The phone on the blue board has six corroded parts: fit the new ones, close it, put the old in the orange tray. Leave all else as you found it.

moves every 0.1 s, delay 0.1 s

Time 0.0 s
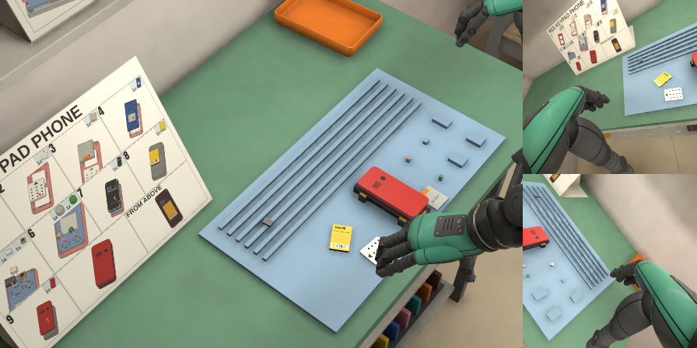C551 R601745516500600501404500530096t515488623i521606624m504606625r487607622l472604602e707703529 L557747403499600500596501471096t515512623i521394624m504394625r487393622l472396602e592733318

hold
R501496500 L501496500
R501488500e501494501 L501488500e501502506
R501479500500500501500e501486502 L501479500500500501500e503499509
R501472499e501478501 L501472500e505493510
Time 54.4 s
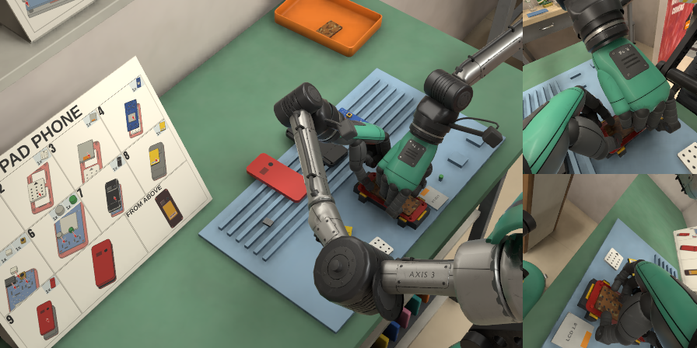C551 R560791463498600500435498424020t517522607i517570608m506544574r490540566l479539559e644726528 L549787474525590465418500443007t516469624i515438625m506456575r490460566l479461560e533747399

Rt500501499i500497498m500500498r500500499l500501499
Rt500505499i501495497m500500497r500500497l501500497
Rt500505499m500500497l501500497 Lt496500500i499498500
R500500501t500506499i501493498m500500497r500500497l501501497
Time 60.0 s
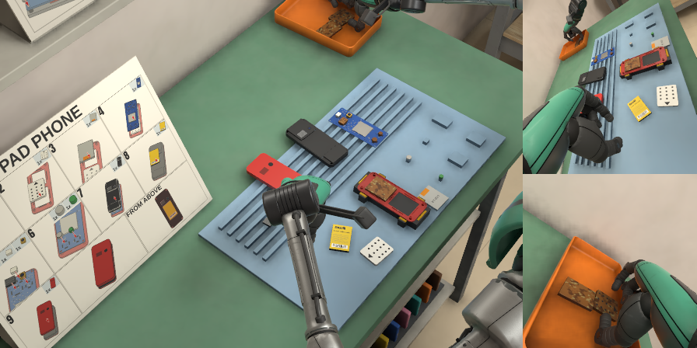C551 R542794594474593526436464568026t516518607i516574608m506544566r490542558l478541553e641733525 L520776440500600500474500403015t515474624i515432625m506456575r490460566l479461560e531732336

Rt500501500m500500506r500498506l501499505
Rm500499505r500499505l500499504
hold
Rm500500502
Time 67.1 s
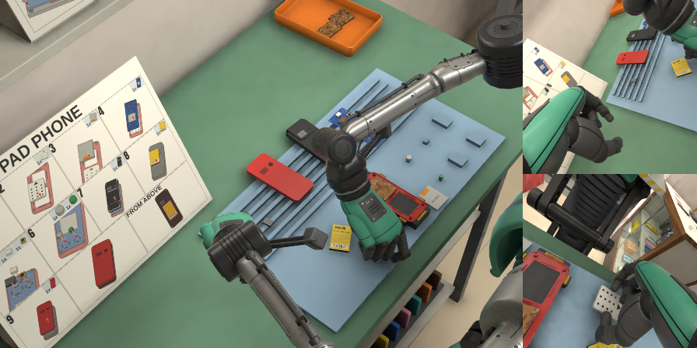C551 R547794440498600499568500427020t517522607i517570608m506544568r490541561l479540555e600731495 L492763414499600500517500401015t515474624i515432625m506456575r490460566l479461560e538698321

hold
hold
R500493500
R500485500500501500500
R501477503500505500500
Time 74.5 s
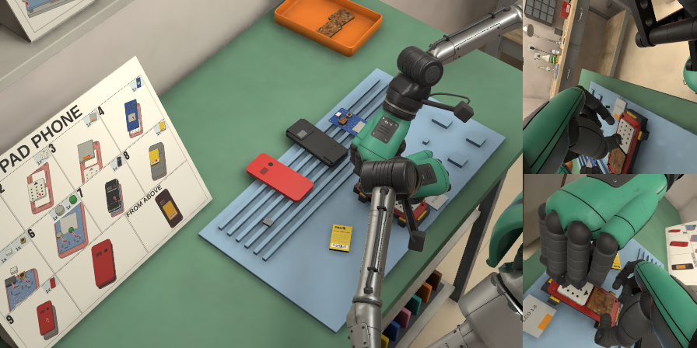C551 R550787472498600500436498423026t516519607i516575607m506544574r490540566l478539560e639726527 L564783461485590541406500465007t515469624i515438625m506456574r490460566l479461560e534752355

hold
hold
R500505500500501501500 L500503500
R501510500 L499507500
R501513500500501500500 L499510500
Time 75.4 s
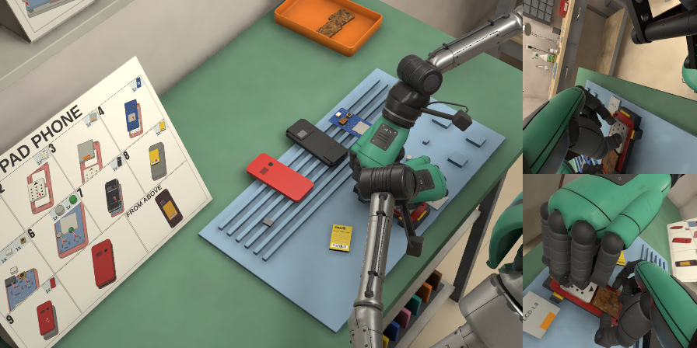C551 R550792472498600500435498424026t516519607i516575607m506544574r490540566l478539560e640728526 L563787461484590541406499465007t515469624i515438625m506456574r490460566l479461560e535753354

R500500500t500502499i500497500
Rt501505499i501495500
Rt500504500 Li500499501
Ri500495500 L500505500
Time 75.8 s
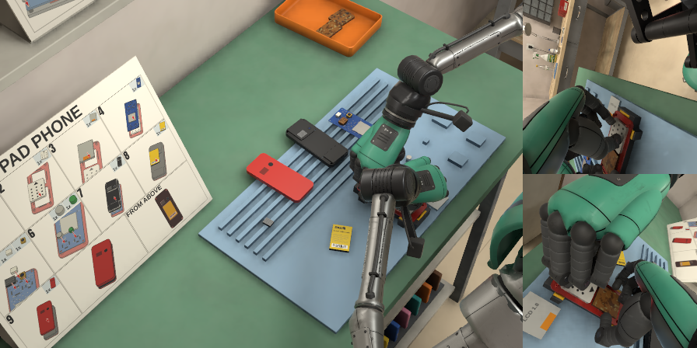C551 R550792472498600500435498424021t517522606i517572607m506544574r490540566l478539560e640728526 L563787461483589542406499465007t515469624i515438625m506456574r490460566l479461560e535753354

Rt500501500i500495500
Rt500502500i500495500
Rt500500499i500499499 Lt501499500
Rt500503499i501497498m500500498r500500498l501500498 Li500498500
Rt500506498i501495497m500500497r500500497
Ri501494498m500500497l501501497 Li499497501
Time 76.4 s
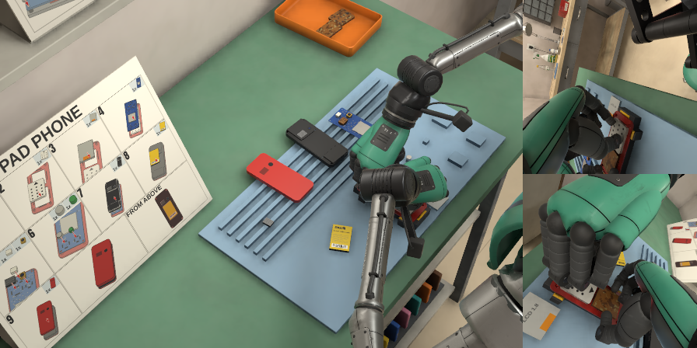C551 R550792472498600500435498424019t517523606i517569608m506544573r490540565l479539559e640728526 L563787461484589542406499465007t515469624i515439625m506456574r490460566l479461560e535753354

Ri501493498m500500497r500500497l501501497 Lt501499500
R500498500t500506498m500500497r500500497
R499496500m500500497l500500498 Li500497501
R499492500m500500497r500500497l500500498
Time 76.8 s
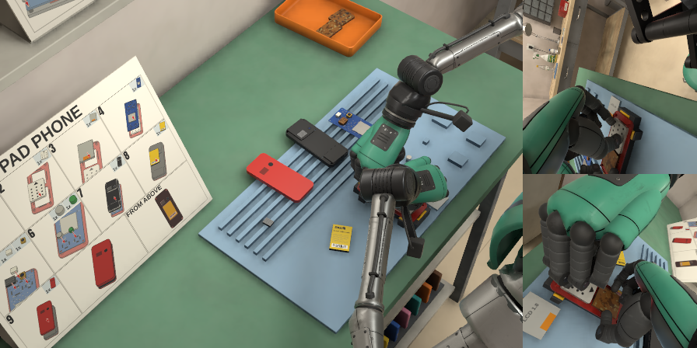C551 R550791472498600500435498424019t517523607i517569608m506544569r490540561l479540555e640728527 L563787461484589542406499465007t515469624i515439626m506456574r490460566l479461560e535753354

R500491500 Lt502498500i500496500
R500493501i501492497m500500497r500501497l500501498
hold
Rm500500497r500501498l500501498
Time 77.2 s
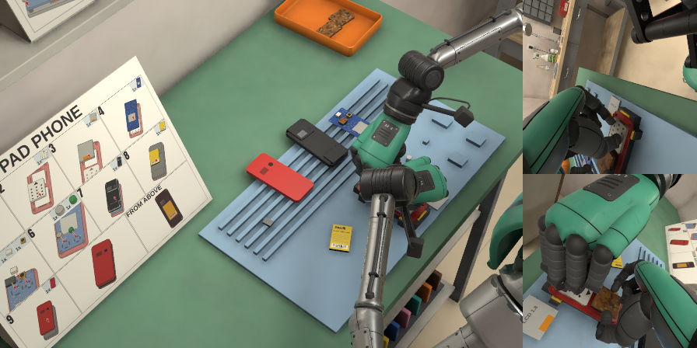C551 R550788472498600500435498424019t517523607i517569608m506544566r490541558l478540553e640727527 L563787461484589542406499465006t515468624i515438625m506456574r490460566l479461560e535753354

hold
hold
R500493500m500501499r500501499l500501499 L500500500t502505500i499491501
R500485502500501500500 L499495499t502506500i499490501
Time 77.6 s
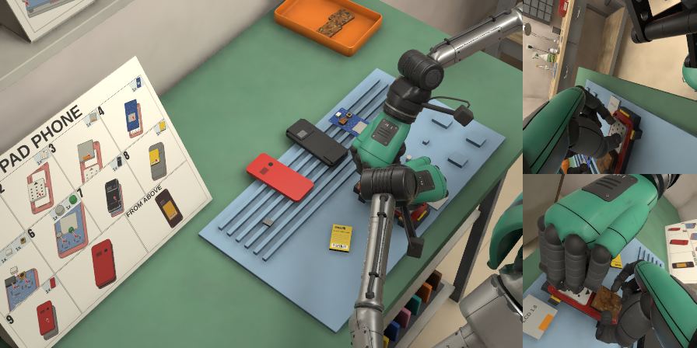C551 R550788472498600499435498424019t517523607i517569608m506544563r490542557l478541551e640727527 L563787461483589541406499465007t515468624i515436625m506456574r490460566l479461560e535753354

R498478510500504501500 L495490492t502507500
R497476520499509501500 L489488483t500503500i500499500
R495481534498515501500e517488507 L485487475t499501500i500503500
R494489547498521501500 L482486473499499499500i501504499
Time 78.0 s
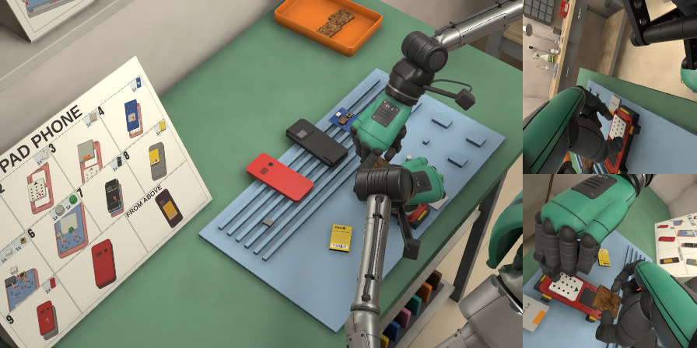C551 R548779480496600498427496432019t517523607i517569608m506545563r490542556l478542551e644723529 L559783456484590541406499465017t516475624i515429626m506456574r490460566l479461560e534748348

R493496555498524502500 L479484478496493498500
R494499557498524503500 L475483486494487497500i500502500
R493500557498524503500 L472487491492481496500
R493501556499525503500 L469493493490477495500
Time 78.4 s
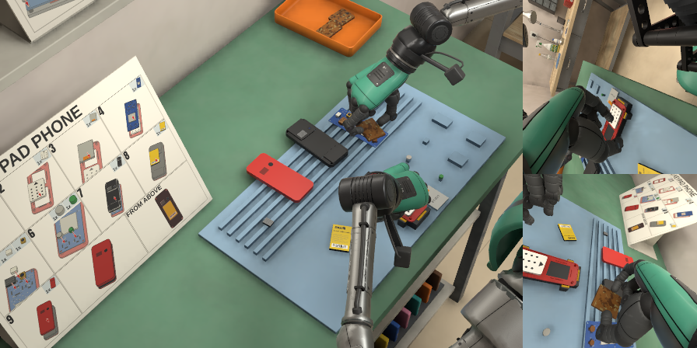C551 R545778502492600497409492460019t517523607i517569608m506545563r490542556l478542551e652721531 L550777448482593532413500451015t516475624i515432626m506457574r490460566l479461560e532740341

R493501555500525503500 L467497493490475493500
R493500555500524504500e508496501 L467498493491475492500
R493499556500524504500 L467499493492476492500
R493500556501525504500 L468499493492476492500
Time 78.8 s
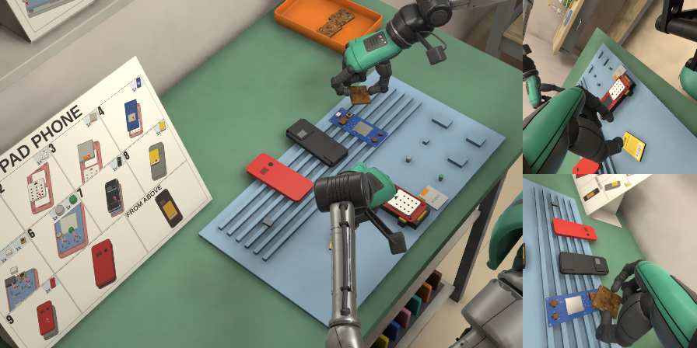C551 R542778525487599498401487492019t517523607i517569608m506545563r490542556l478542551e656720531 L537776445484598514434500425015t516475624i515432626m506457574r490460566l479461560e531736339

R493501555501525503500 L468499493493476491500
R492500555501525504500 L468499493494476491500
R492499556501525504500 L471499494496479492500
R493500556502525503500 L476499494497483493500
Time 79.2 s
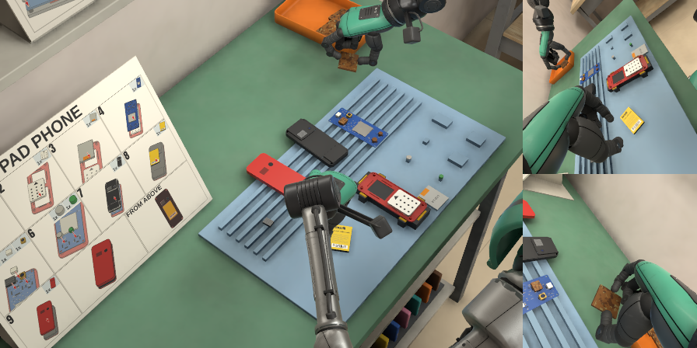C551 R539778547483598503405483526019t517523607i517569608m506545563r490542556l478542551e654721531 L525776441494600503462500408015t516475624i515432626m506457574r490460566l479461560e531734337

R493500555502524503500 L483499495498488495500
R492500554503524503500e480503497 L489499497499491497500
R492503552503523503500e477503496 L495500499
R492505549503522503500
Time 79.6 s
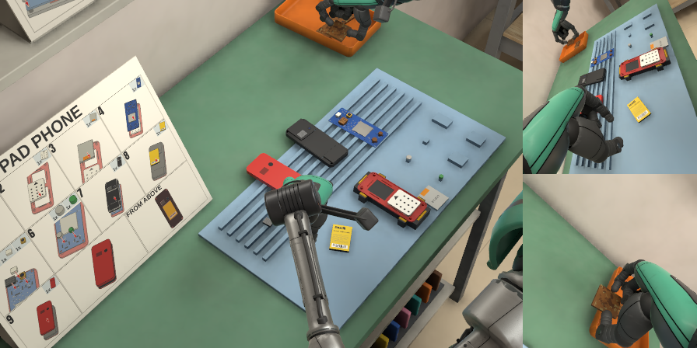C551 R536778569481598510419479555019t517523607i517569608m506545563r490542556l478542551e647723530 L520775440499600501474500403015t516475624i515432626m506457574r490460566l479461560e531732336

R494512541503519503500
R495518532503515502500
R497526519502509501500
R498528508
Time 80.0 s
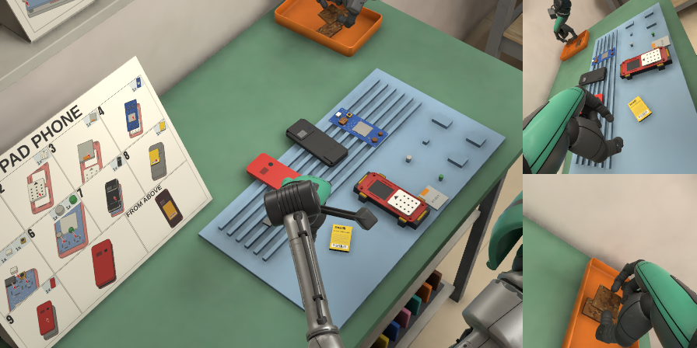C551 R534785583481597516433476570019t517523607i517569608m506545563r490542556l478542551e637727526 L520776440499600501474500403015t516475624i515432626m506457574r490460566l479461560e531733336

R499525501501501500500
R499518499t500504499i501494498r500501500
R499510499t500501499i500498499
R500504499t500499500i500501500r500499500
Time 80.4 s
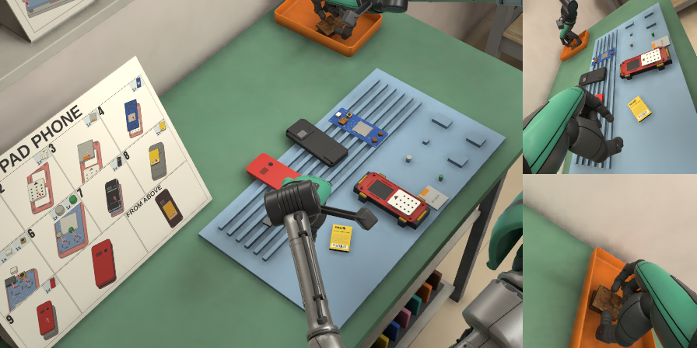C551 R534793583482597517433475570019t517523607i517569608m506545563r490543556l478542551e634730524 L520776440499600501474500403015t516475624i515432626m506457574r490460566l479461560e531733336

Rt500498500i500502500r500499500
Rt500497500i500502500
Rt499497500i499504500m500499504r500499502l500499501
Rt500498500m500500506r500499506l501498505
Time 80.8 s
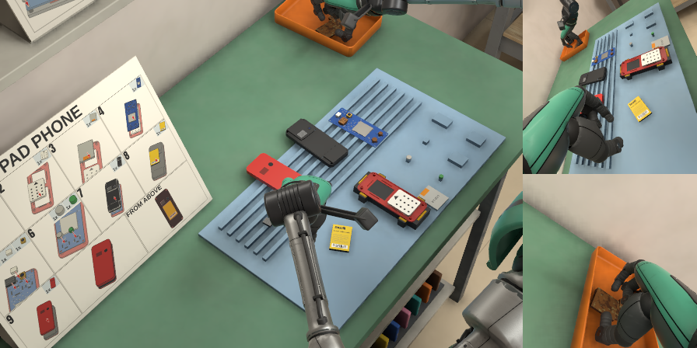C551 R534793583482597517433475570023t517520607i517572608m506545564r490542557l478542551e634730524 L520776440499600501474500403015t516475624i515432626m506457574r490460566l479461560e531733336

Rm500500506l500498504
Rm500500506l501498504
Rm500499505r500500502l501498503
Rm500499504r500500502l501499503
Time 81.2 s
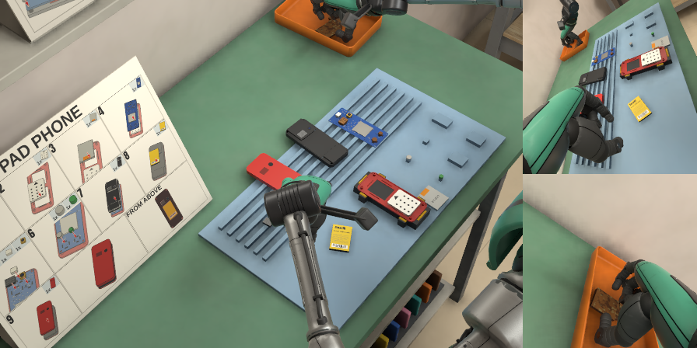C551 R534793583482597517433475570025t517519607i516574608m506544572r490541562l479539556e634730524 L520776440499600501474500403015t516475624i515432626m506457574r490460566l479461560e531733336

hold
Rr500500502
Rr500500502l500500501
R500497500l500500501
R500491500
R500485500l500501501
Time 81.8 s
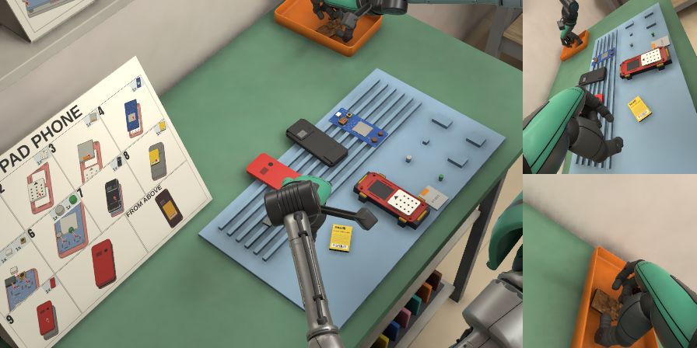C551 R534792583482597517433475570025t517519607i516574608m506543574r490541566l479538559e635730524 L520776440499600501474500403015t516475624i515432626m506457574r490460566l479461560e531733336

R500480500
R501476496
R504470491e514485509
R508471478499500499500t499496501i499505500
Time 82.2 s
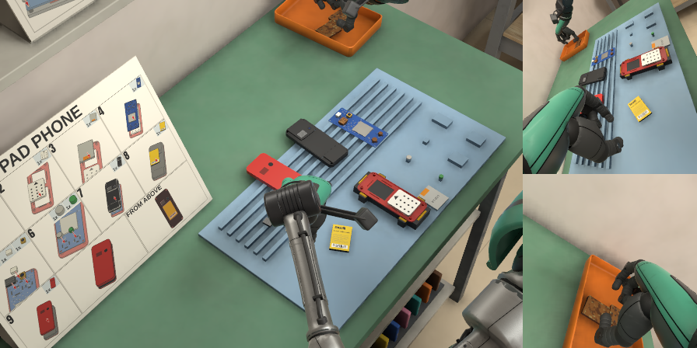C551 R535783582482597517434475570025t517519607i516574608m506543574r490541566l479539560e639726527 L520776440499600501474500403015t516475624i515432626m506457574r490460566l479461560e531733336

R514479462498499498500
R517490450497499497500
R519496445497499497500i500501500
R519499444497499497500
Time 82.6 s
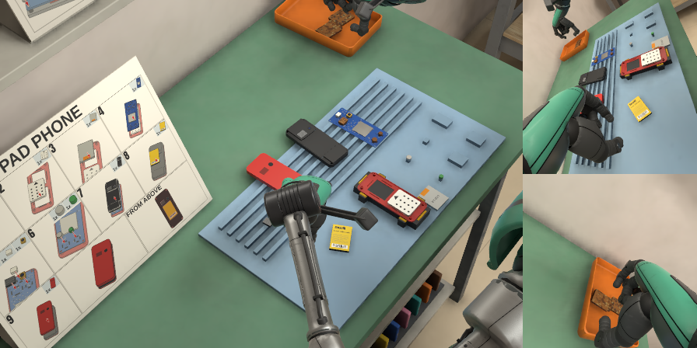C551 R541776564484598515432478570031t516515608i516579608m506543574r490541566l479539560e650724530 L520776440499600501474500403015t516475624i515432626m506457574r490460566l479461560e531732336

R519501444497498497500e521498502
R519501444497498497500e517497502
R519500445497499497500
R519500444496499497500
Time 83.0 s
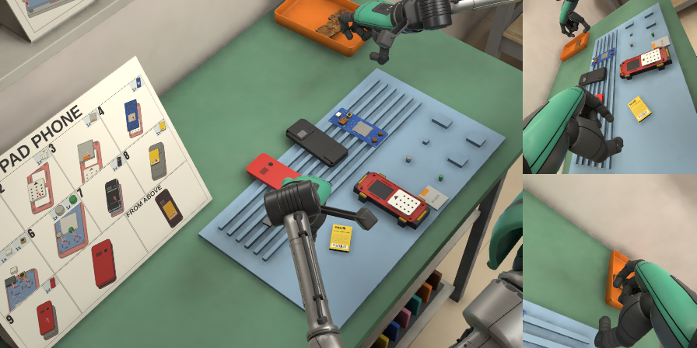C551 R549777542487598512430482570031t516515608i516579608m506543574r490541566l479539560e657723531 L520776440499600500474500403015t516475624i515432626m506457574r490460566l479461560e531733336

R519500444496499497500
R519501444497498497500
R519501444497498497500e500502499
R519500444497499497500e496502499
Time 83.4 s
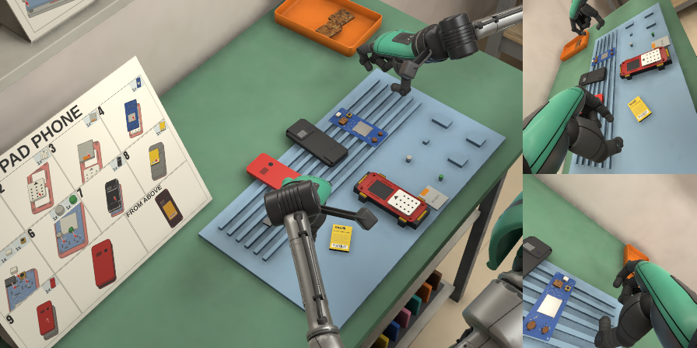C551 R556777520490599507428487569031t516515608i516579608m506543574r490541566l479539560e660725530 L520776440499600501474500403015t516475624i515432626m506457574r490460566l479461560e531733336

R519500445497499497500
R518500444497499496500
R518501444497498496500
R518500444497498497500e480510496
